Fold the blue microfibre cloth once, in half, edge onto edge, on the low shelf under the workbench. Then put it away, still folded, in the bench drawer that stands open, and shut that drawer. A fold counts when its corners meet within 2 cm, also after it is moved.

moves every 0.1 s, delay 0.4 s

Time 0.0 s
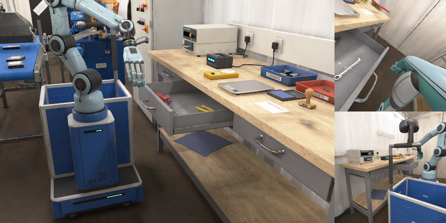C521 R463600618500600500533500406114t518487647i525624648m505625649r485625645l467623622e353504682

hold
Rm500498500
Ri497500500m500477498r500488501l500497501
Ri495500500m500448482r500451492l502474508
Ri494500499m502437454r502431465l507437495
Rm503457450r503444438l509430461
Ri498502499m502483467r503476447l506457446
Rl501490460
R500500500m500499493l500501485
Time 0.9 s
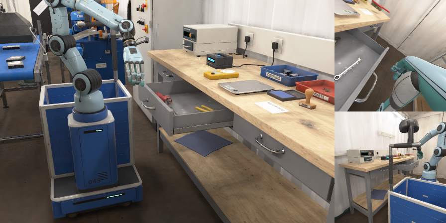C521 R463600618500600500533500406097t518487647i521623648m504581637r485587641l468603629e353504682

Ri499500500m500500494r500500498l500502493
R500500503501498500500t500503501i500496500
R501500509504494500500t500507501i500493500
R502501519506491501500t500510501i500491500
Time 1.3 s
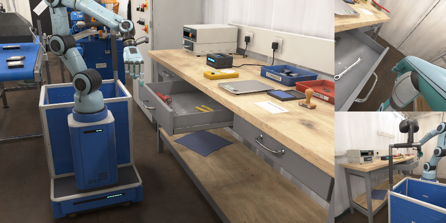C521 R463600618500600500533500406081t518487647i518621649m507552594r488548580l474545575e353504682

R503501529507489501500t500510500i500491500
R503502542507489501500t500510500i500490500
R504502553507488501500t500510500i500490500
R505502562508488501500t500510500i500495500
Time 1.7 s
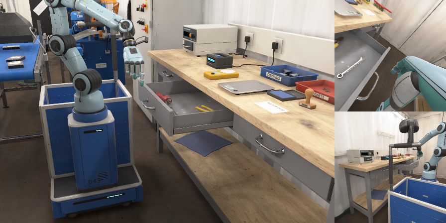C521 R463600620500600502537502407072t518493648i518614649m507552588r488548579l474547571e353505683

R506503566509488501500t500504500i500497500
R506503567509488501500t500503500i500498500
R506503568510487501500t499500500
R506503568511487501500t500508500i500492500m500500498r500500498l501500499
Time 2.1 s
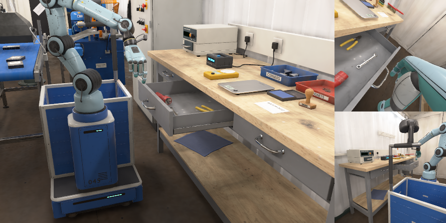C521 R464601635497600509549510413053t518506648i518601649m507552588r488548579l474547571e348505681

R506503568512487501500t500501500i500499500m501500500r500500499l501500500
R507503567512486502500t500502500i500499500m500500501
R507503567512486502500t500499500i500504500m500500501r500500501
R507503567512486502500
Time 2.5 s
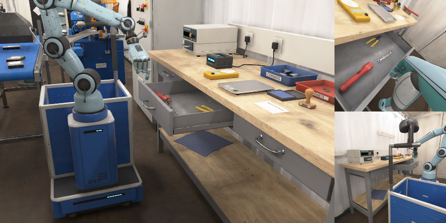C521 R465602659494598518560518422048t518510648i518599649m507552588r488548579l474547571e343506671

R506503568513486501500
R506504568513486501500
R506504568512487501500
R507508567511488501500
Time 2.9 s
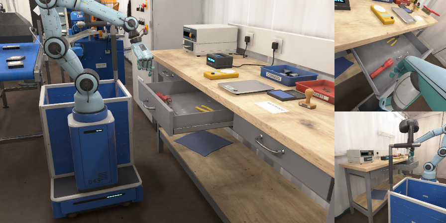C521 R467603682488595529571528436044t518513648i518598649m507552588r488548578l475547571e347505663

R507514566511489501500
R508525561510490500500
R508537555509491500500
R508548544508492499500
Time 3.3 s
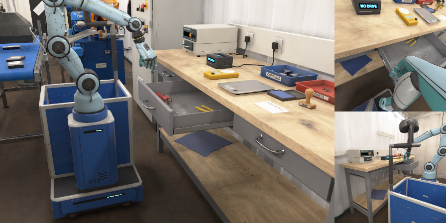C521 R468604706481591538580537452045t518513648i518599649m507552588r488548579l475547571e356503659

R507558532506494499500
R506565519505495498500
R506569510503497498500
R506570504502498497500
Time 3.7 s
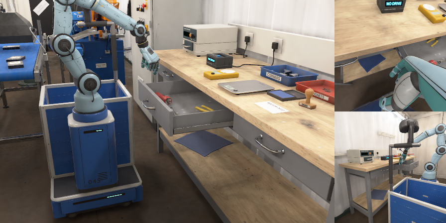C521 R470613727475586544585542467045t518513648i518599649m507552588r488548579l475547571e370501661

R506570501
R507570501501499498500
R510570502
R514569503501499499500
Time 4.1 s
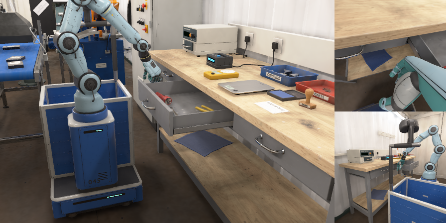C521 R472635734473584546587542474045t518513648i518599649m507552588r488548579l475547571e387502670

R518568505501499500500
R523566508501499500500
R527565510501499501500
R531563513501499501500
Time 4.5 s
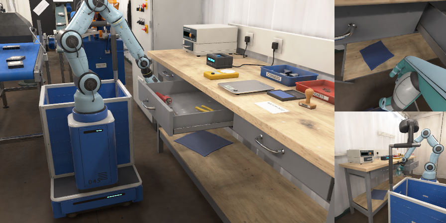C521 R475659735473584547588541476045t518513648i518599649m507552588r488548579l475547571e404510680

R534560514501499501500
R536558516502499500500e538558517
R538557517e541555518
R540556517502500498500e541554518
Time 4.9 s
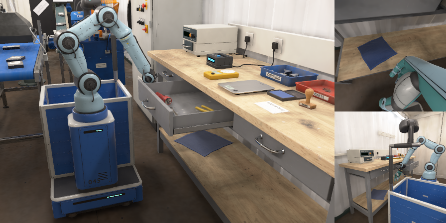C521 R482678738471583547588543478045t518513648i518599649m507552588r488548579l475547571e415530685

R541555518502500496500e538555517
R542553519502501495500e533556516
R544550520501502493500e527558515
R547547521501503492500e521559513
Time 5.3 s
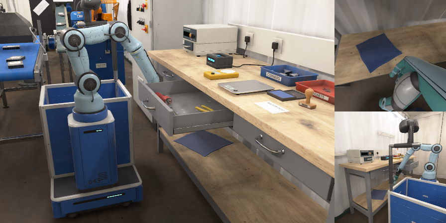C521 R495701745468582548588545481045t518513648i518599649m507552588r488548579l475547571e429550691

R549543521501503491500
R551540522500504490500
R553536523500505489500
R554534524499507488500
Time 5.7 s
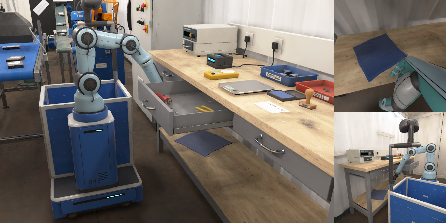C521 R510719752472583549590541482045t518513648i518599649m507552588r488548579l475547571e442568697

R555532524498508488500
R555530525497509487500
R555529525497510487500
R549526523496510487500
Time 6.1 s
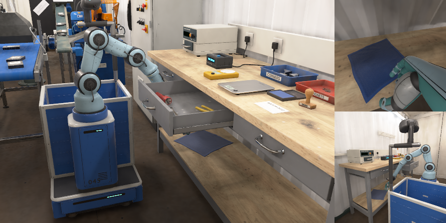C521 R528733760483585550593531479045t518513648i518599649m507552588r488548579l475547571e450587703

R540522519496511486500
R527515514495512486500
R515510509495512486500e491529518
R507504505496510489500
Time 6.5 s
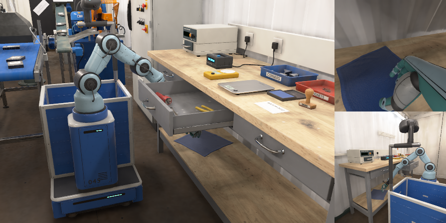C521 R547744768499588548593518469045t518513648i518599649m507552588r488548579l475547571e458603711

R502502503498506493500
R501500501
hold
hold
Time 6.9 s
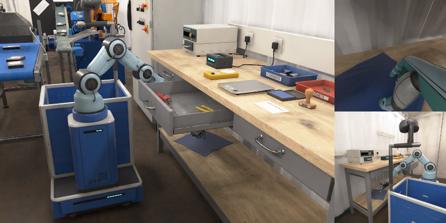C521 R557749773518589542590502457045t518513648i518599649m507552588r488548579l475547571e461615719

hold
R500501500
R503508499
R506517498
R509524497500500501500
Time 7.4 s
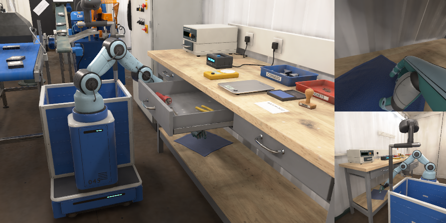C521 R558749773524588541589498454045t518513648i518599649m507552588r488548579l475547571e459618721

R510526498
R510522499
R508516500
R505508501
hold
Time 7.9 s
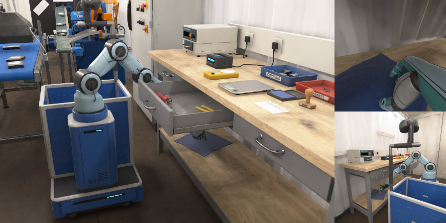C521 R559754773523588541589498454045t518513648i518599649m507552588r488548579l475547571e460622721

hold
hold
R496502492500503500500
R491502484500506500500
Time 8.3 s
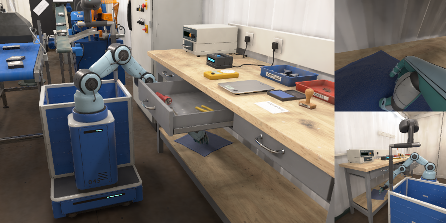C521 R562760773523589541589499454046t518512648i518599649m507552588r488548579l475547571e463628721

R486502475500509500500
R484501471500511500500t498500499
R482501469500512500500t497500499
R482501468500512500500e489493492
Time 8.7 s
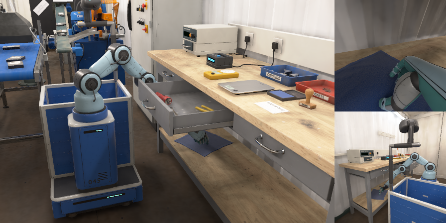C521 R562760772523588541588499452046t519512648i518599649m507552588r488548579l475547571e463628721

R482501468499512500500
R483501468499511500500
R484501472499510500500
R486502476500509500500t498501500
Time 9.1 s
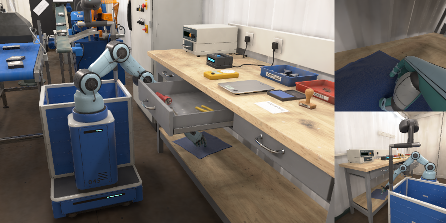C521 R557760762528588538581499442045t518512648i518599649m507552588r488548579l475547571e460625719

R490501483500507500500
R493501488i499501499
R496501494499502500500
Ri499501500
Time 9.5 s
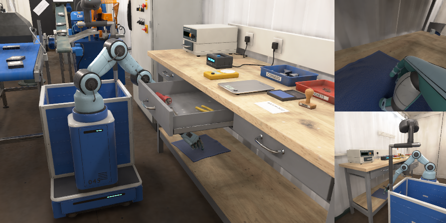C521 R552760751533588534573499432046t518512647i518599649m507552588r488548579l475547571e457623717

hold
Rt498500501
hold
R499500500
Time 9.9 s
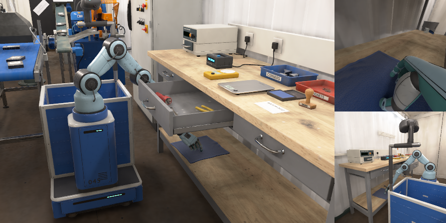C521 R550760748535588532569499428045t518512647i517599649m507552588r488548579l475547571e456621716

R502491502
R505482508500501500500t499500500
R513477522500504499500i501500500
R518480538501507498500t502500500
R523487551501510497500e509511536
R525493559502512496500
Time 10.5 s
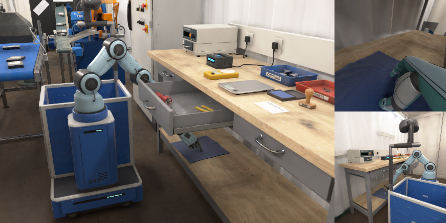C521 R550759748535588532569499428045t517512648i517600649m507552588r488548579l475547571e457621716

R526497562502513495500
R527498563502514495500
R525499560502513496500
R523499556502512496500
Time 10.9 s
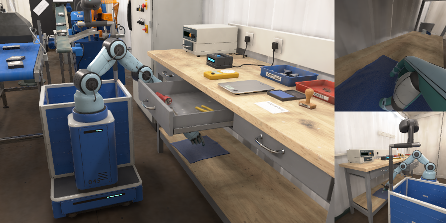C521 R556753758539587530564498423045t518513648i518600649m507552588r488548579l475547571e459618723

R517499544502509497500
R512499532502506497500e505523521
R508499519501504498500e504513513
R505499512
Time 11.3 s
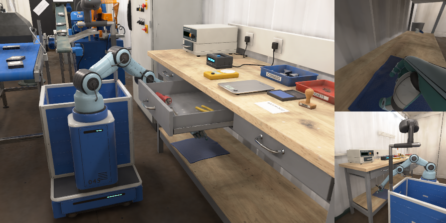C521 R565752780548584525551497414045t518512648i518600649m507552588r488548579l475547571e462630738

R503500506
hold
hold
hold
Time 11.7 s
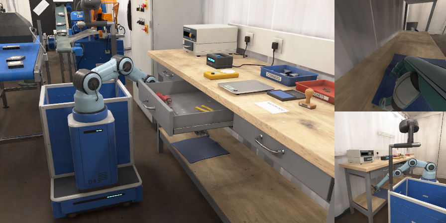C521 R570751792552582522543497410045t518512648i518600649m507552588r488548579l475547571e464639746

R500499500
hold
hold
hold
R500499500
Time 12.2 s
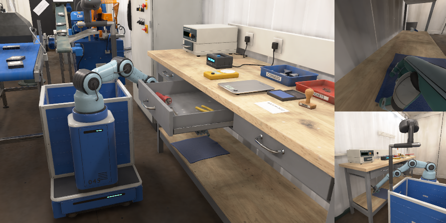C521 R571751794553582522542497409045t518512648i518600649m507552588r488548579l475547571e464641747

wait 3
R506504502i500498500
R511508505t500504499i500495500
R515513506500499500500t500508499i500492500e507523502
R514515507t500510500i500490500e508522503
R511515505t500510500i500489500
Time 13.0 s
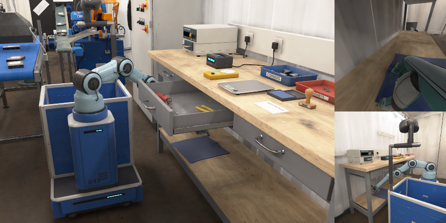C521 R571751794553582522542497409045t518512648i518600649m507552588r488548579l475547571e464641747

R506514503t500502500i500497500
R503512501t500514497i501486497m500500498r500500498l500500498
R501510501t499500500i500498500m499500500r500501500l500499500
Rt500501501i500499501m500500501r500500501
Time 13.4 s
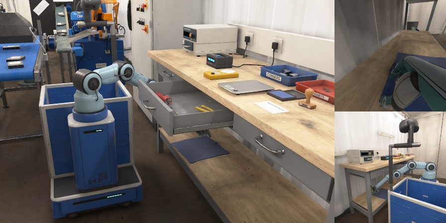C521 R575755796553582522542497409034t518520648i518591649m507552588r488548579l475547571e466647748

Rt500503500i500497500m500500501r500500501l500500501
Rt501517497i502483496m500500496r500500496l500501497
Rt501516496r500500496l501501497
Rt500508498i500493498m500500496r500500496l501501497
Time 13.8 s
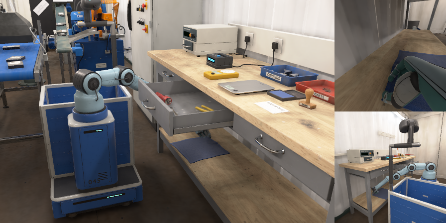C521 R577759797553582522542497409017t518530647i519580648m507552587r488548578l475547570e467654748

R500500500t499486503i498514503m500500503r500500503l500500502
Rt499485504m500500503r500500502
Rm500500503r500500503
Rt499500501i499503501m500500502l500500502
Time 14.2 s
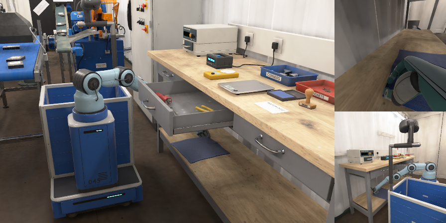C521 R577760797553582522542497410004t519539646i520571647m507552585r488548576l474547569e466655748

Rt499506500i499497500
R500501500t499507500
R500502500t499506500i500495500
Rt499505500i500496500
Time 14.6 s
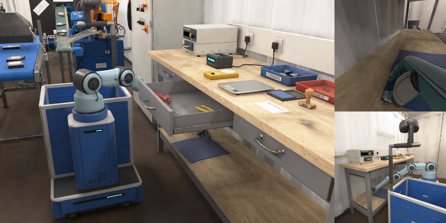C521 R577760797553582522542497409017t519531648i519581649m507552587r488548577l474547570e466654748

R500502500t499504500i500496500
Rt499505500i501495500
Rt499505500i501495500
R499502499t498505500i500495500
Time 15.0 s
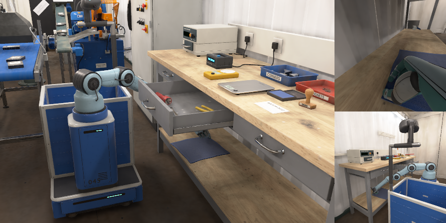C521 R577760797553582522542497410010t519537648i518579649m507551588r488548578l474547571e466655748

Rt498505500i500495500
Rt498506500i500494500
Rt498506499i501494500
Rt498507499i501493499
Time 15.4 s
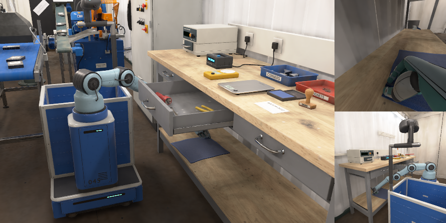C521 R577760797553582522543497410002t520542649i519574649m507552588r488548578l474547571e466655748

R500503499t498507499i501492499
Rt499506498i501494498
R500502499t500521492i504478492m500500497r500500498l501500498
Rt502536483i507464483m500500496r500500496l501500497
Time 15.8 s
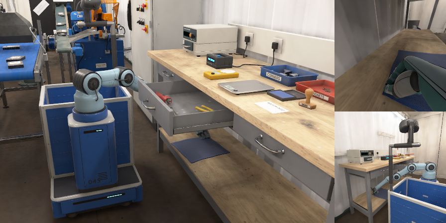C521 R577760797553582522542497410000t520547649i519569650m507552588r488548578l474547571e466655748

Rt503543478i508457477m500500496
Rm500500496r500500496l501500497
Rm500500496r500500497l501501497
Rm500500496r500500497l501501497
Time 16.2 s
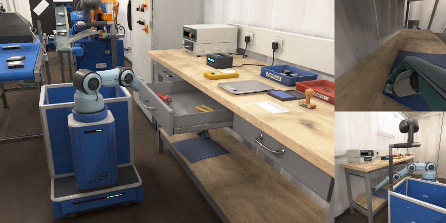C521 R577760797553582522542497410000t521548649i520567650m507552587r488548577l475547570e466655748

Rm500500496r500501497l500500497
R499503500m500500496r500501497l500500497
Rm500500497r499501497
Rm500501497r499501497l500501498
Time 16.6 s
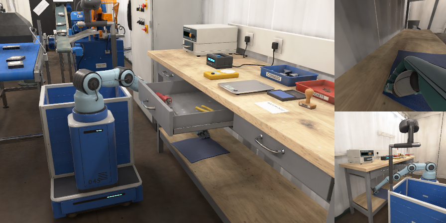C521 R577760797553582522542497410000t520549649i519567650m507552581r489548573l475548566e466655748

Rl500501498
Rm500501498r500502498
Rl500501499
Rr500502499
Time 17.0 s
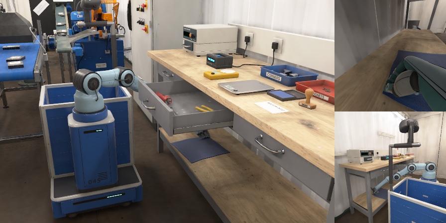C521 R577760797553582522542497409000t520549649i519567650m508552576r488549568l475548562e466655748

Re502497501
Re505492504
Re507488506
Re508487507
hold
R498501499501500499500e506486506
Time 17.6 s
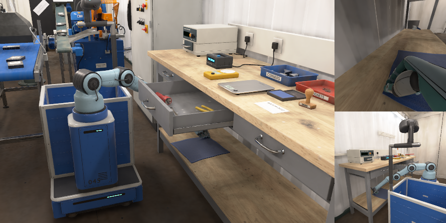C521 R577760797553582522542497409000t520549649i519567650m508553575r488551566l474550561e467655748

R493494496503500495500e505471508
R486486493506500491500
R479476491508500486500
R474471490510500484500
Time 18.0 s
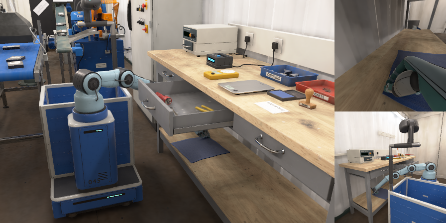C521 R577760797553582522542497409000t520549649i519567650m508553575r488551566l474550561e469650750

R467470486511501483500
R462471484511501483500
R456474482511501483500
R453477481510501484500
